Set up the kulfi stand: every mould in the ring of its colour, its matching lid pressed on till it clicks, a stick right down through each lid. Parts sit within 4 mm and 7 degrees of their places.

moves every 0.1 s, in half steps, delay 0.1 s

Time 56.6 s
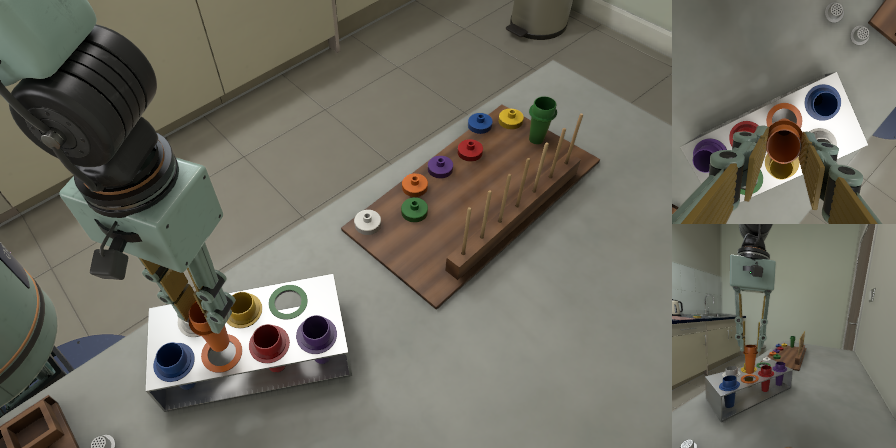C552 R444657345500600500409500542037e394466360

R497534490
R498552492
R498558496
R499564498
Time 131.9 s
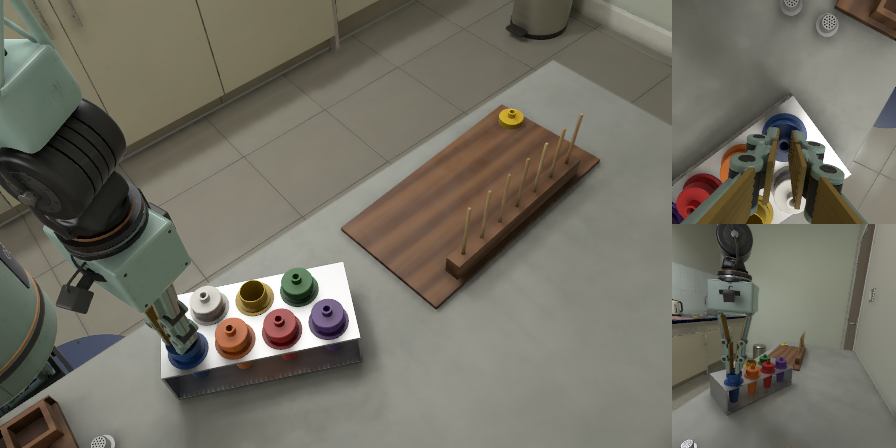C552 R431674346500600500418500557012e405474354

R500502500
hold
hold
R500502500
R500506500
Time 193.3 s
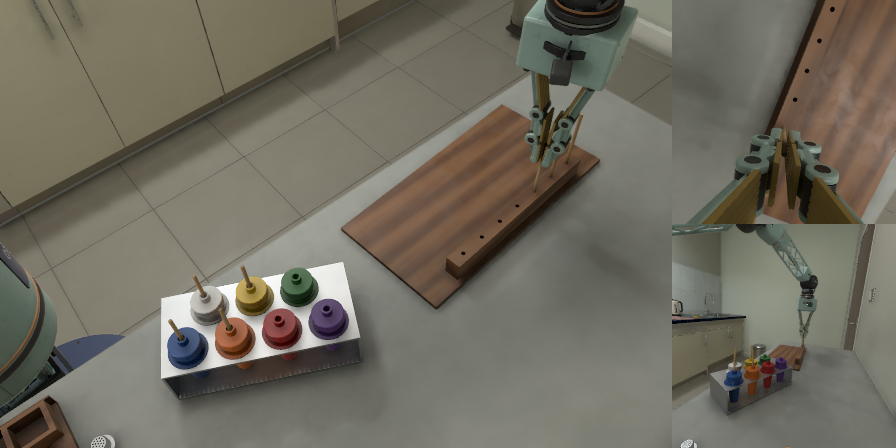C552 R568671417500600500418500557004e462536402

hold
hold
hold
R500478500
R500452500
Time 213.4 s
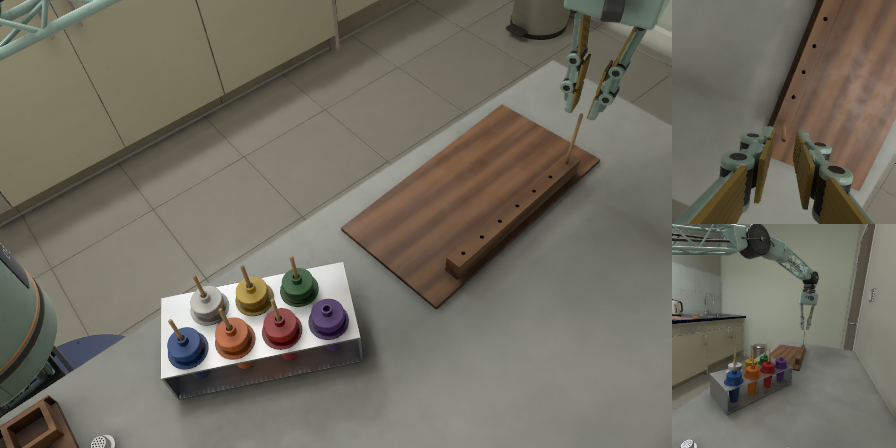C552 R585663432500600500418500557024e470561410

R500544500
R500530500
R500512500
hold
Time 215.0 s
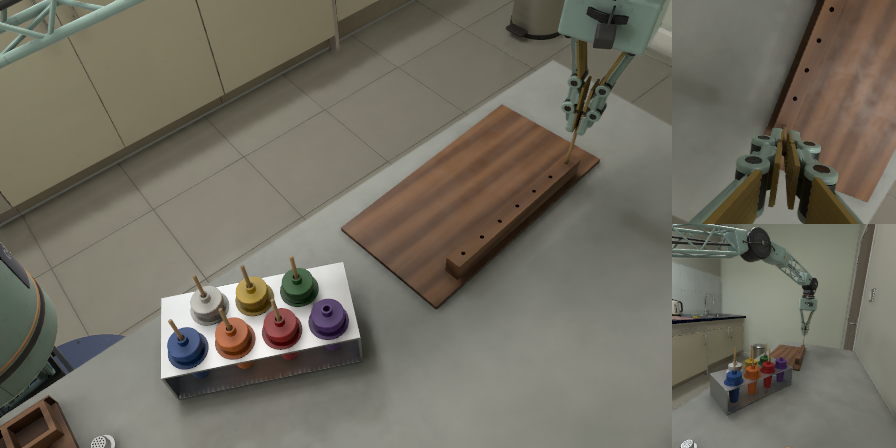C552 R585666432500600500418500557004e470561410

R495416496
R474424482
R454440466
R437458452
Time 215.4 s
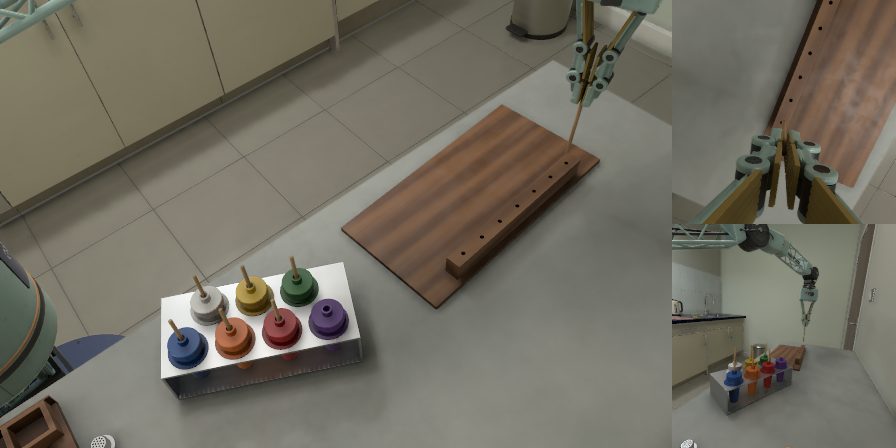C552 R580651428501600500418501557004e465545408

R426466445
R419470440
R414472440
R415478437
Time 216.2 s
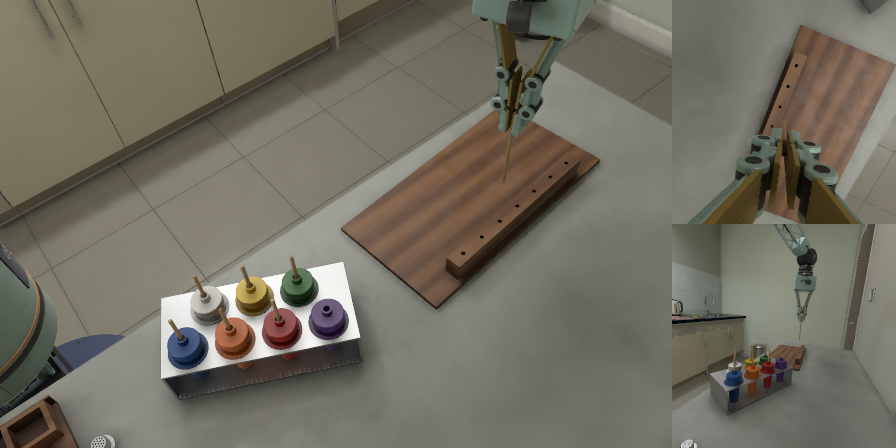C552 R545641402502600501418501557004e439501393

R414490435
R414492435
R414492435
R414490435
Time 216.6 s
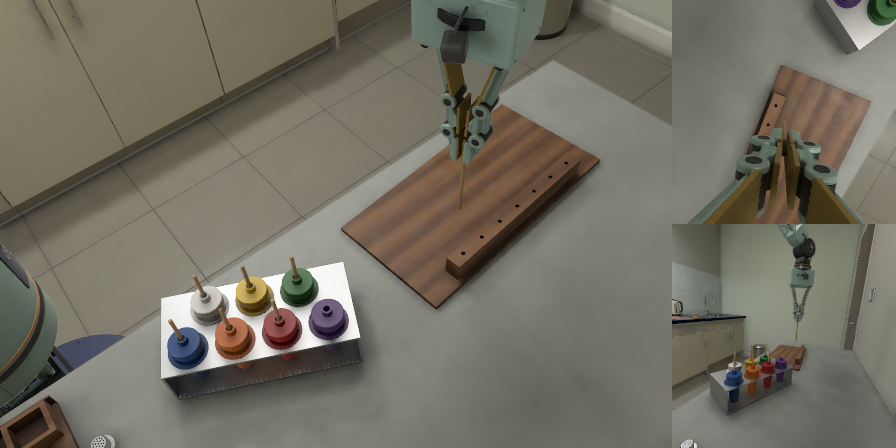C552 R526639389502600501418501557004e427488385

R414492435
R414494435
R414496435
R416496434
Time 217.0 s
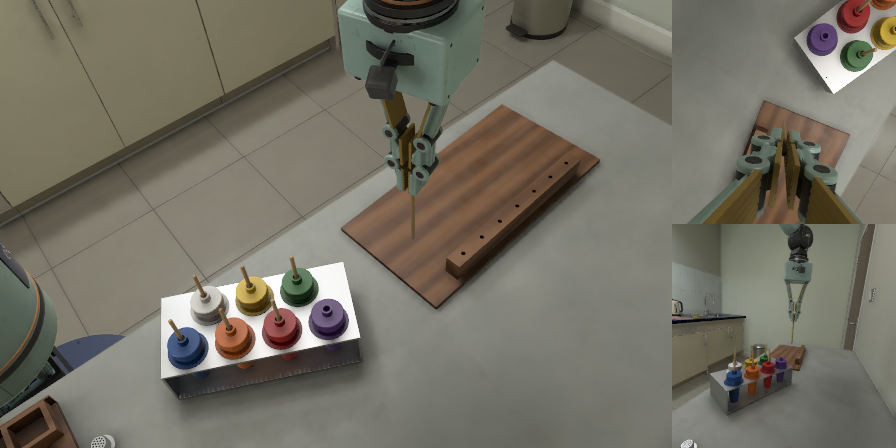C552 R508638375502600501418501557004e415478378

R416496434
R417498436
R417500436
R430502447496500505500
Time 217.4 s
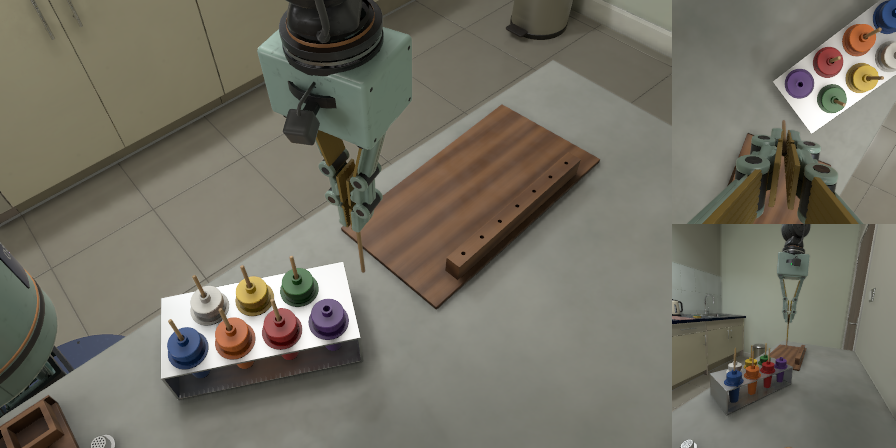C552 R489638361502600501418501557004e404471371

R453508464
R478510480
hold
hold
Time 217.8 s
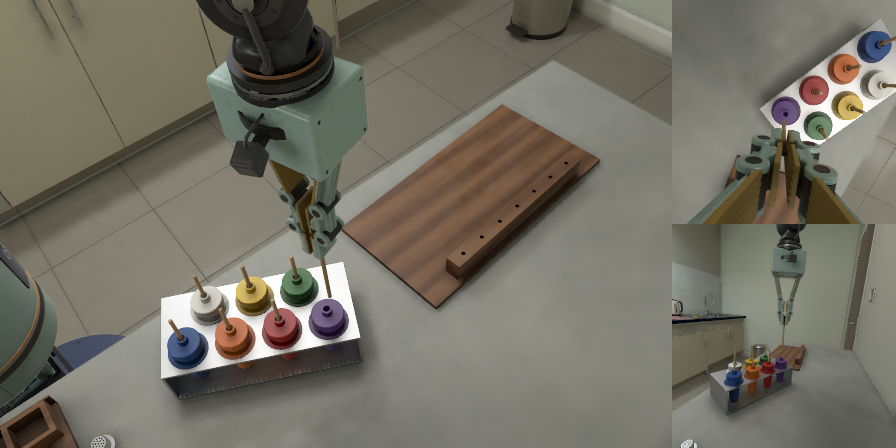C552 R482639356500600500418500557004e401469369

hold
R500502500
hold
hold
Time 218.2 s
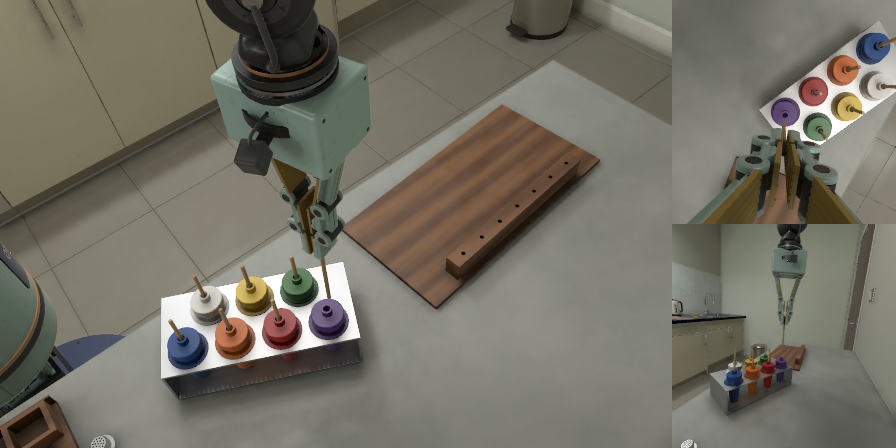C552 R483639356500600499418500557004e402469369

hold
R500502500
hold
hold
hold
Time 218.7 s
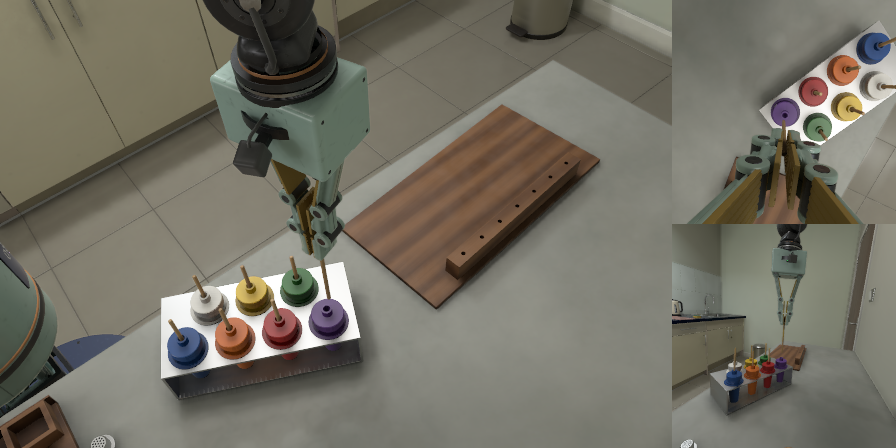C552 R482639356500600499418500557004e402470369

R495508491502500499500
R490518485
R492522489
R496520497
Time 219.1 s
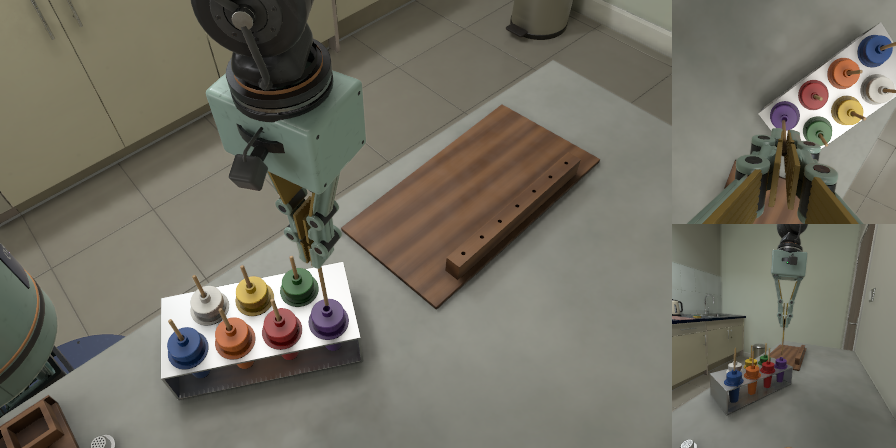C552 R481642354500600500418500557004e402470368

R500520500
R500526500
R500540500
R500556500
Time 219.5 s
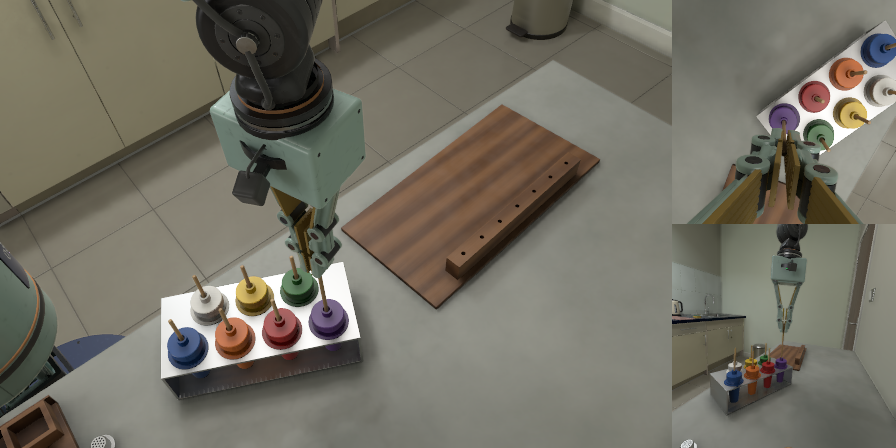C552 R481647354500600500418500557004e405472367

R500568500
R500570500
R500564500
R500552500
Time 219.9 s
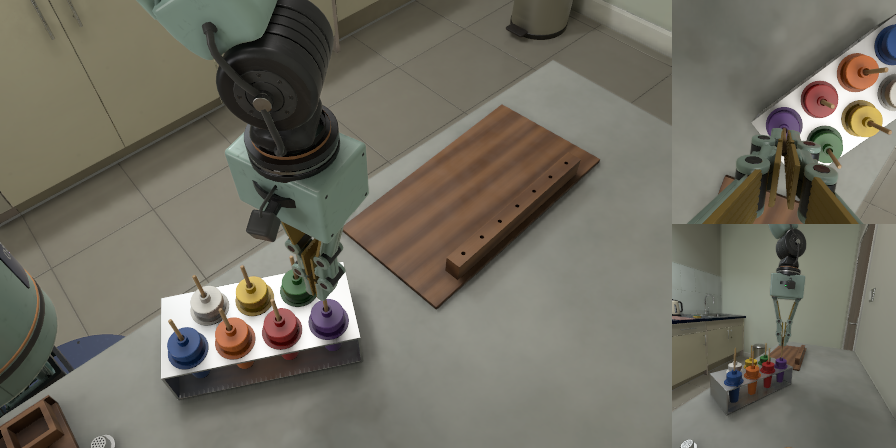C552 R481661354500600500418500557004e414478366

R500534500
R500520500
R500510500
R500506500
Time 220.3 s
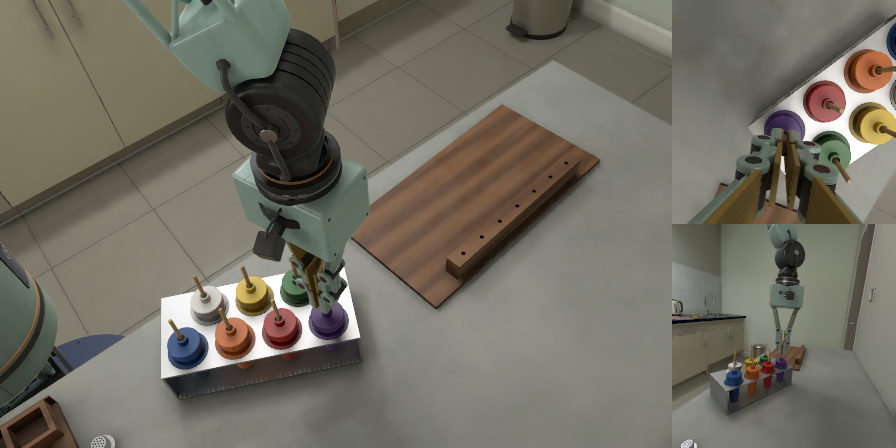C552 R481668354500600500418500557004e420483365

R500504500
hold
hold
R500500500500500500518
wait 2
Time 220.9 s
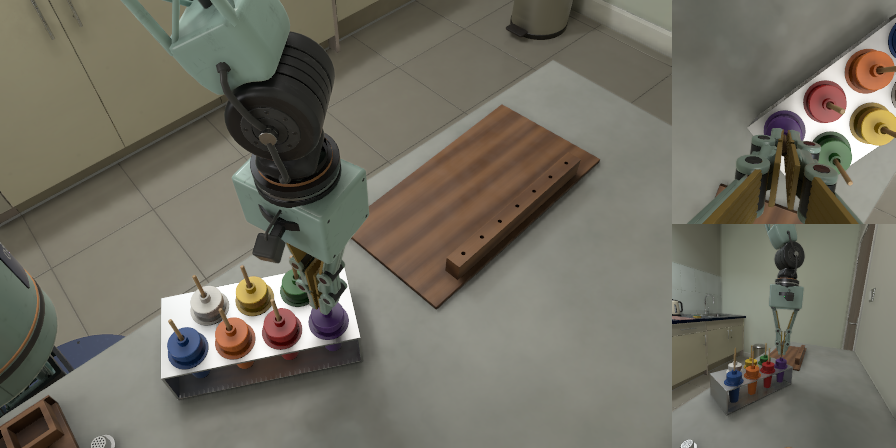C552 R481669354500600500418500557004e420483365

hold
hold
hold
R500490500
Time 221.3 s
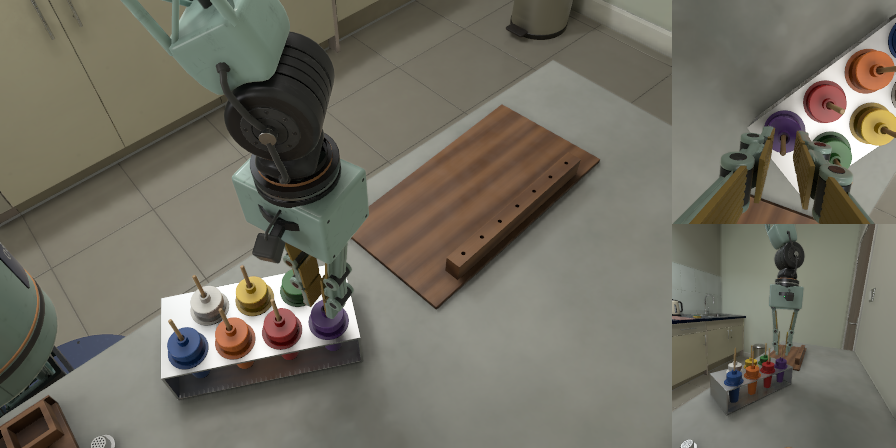C552 R481669354500600500418500557024e420483365

R500472500
R500448500500500500540
R500424500501500502540
R500408500501500502540
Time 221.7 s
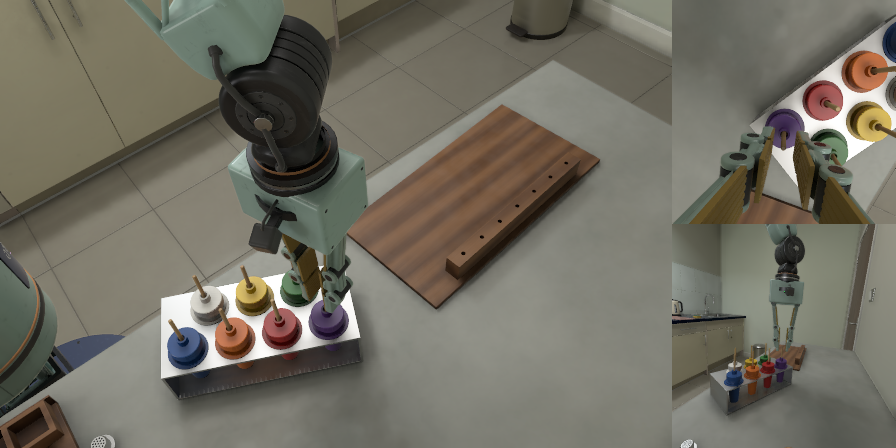C552 R481661354501600500418500557028e413478366

R500404500501500502540
R500418500500500500532
R502440499
R500466500
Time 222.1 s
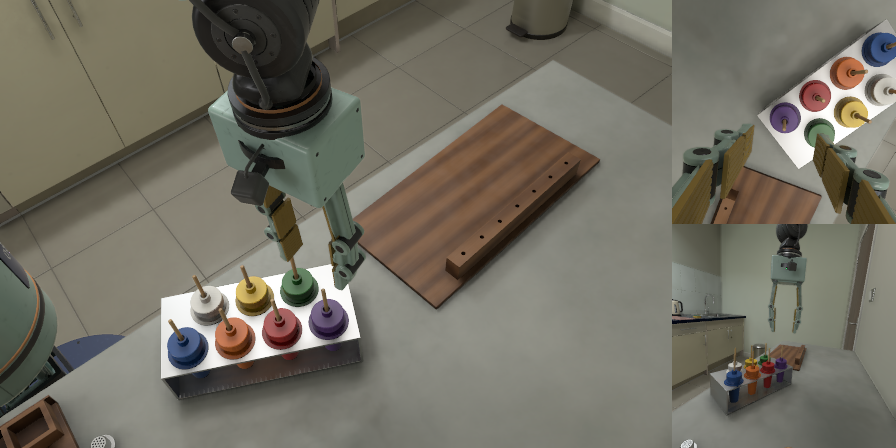C552 R481642354501600500418501557080e401469368

R500488500
hold
hold
hold
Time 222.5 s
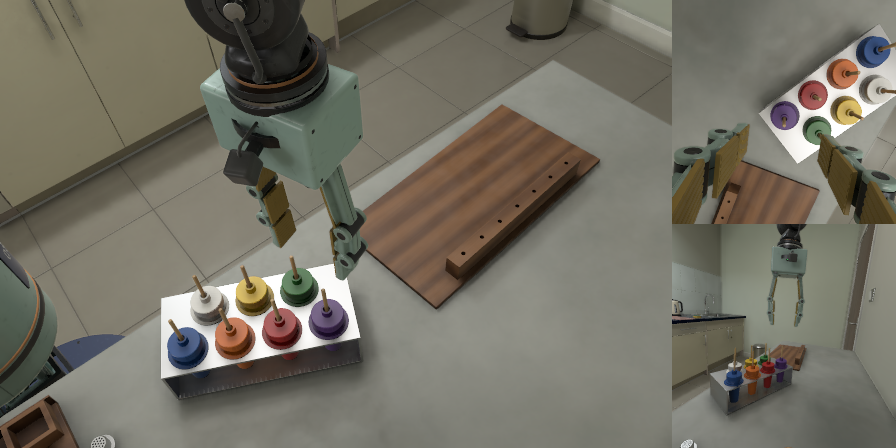C552 R481639354501600500418500557080e401469368

hold
hold
hold
hold
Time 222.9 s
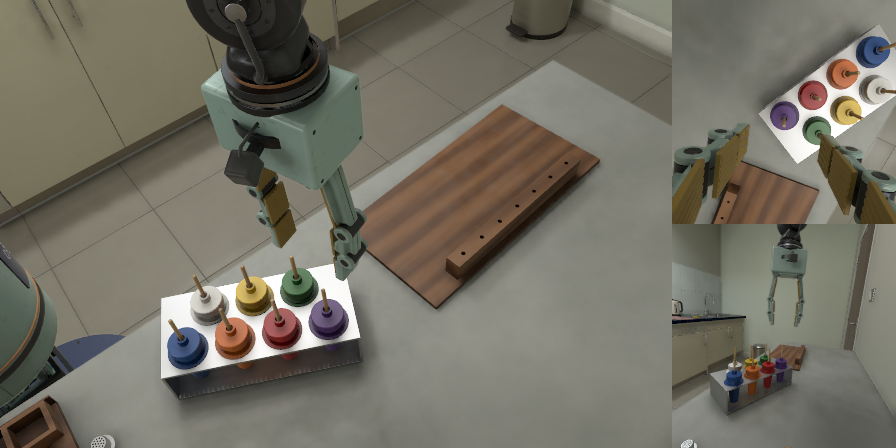C552 R481639354501600500418500557080e401469368

hold
hold
hold
hold
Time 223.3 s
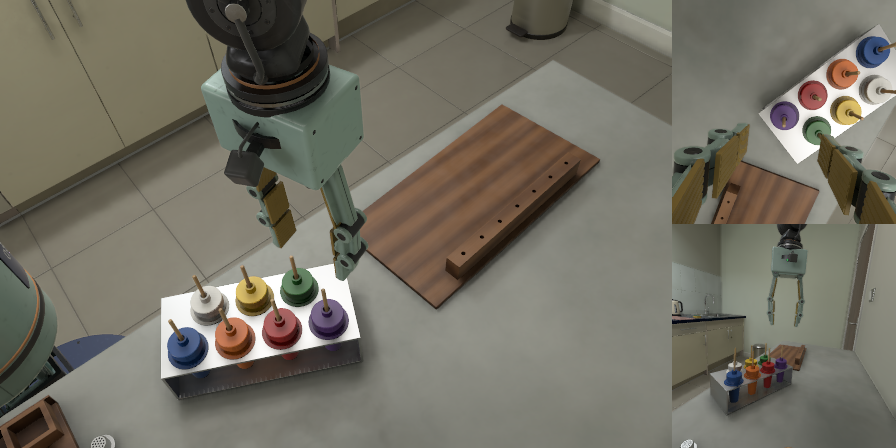C552 R481639354500600500418500557080e401469368

done
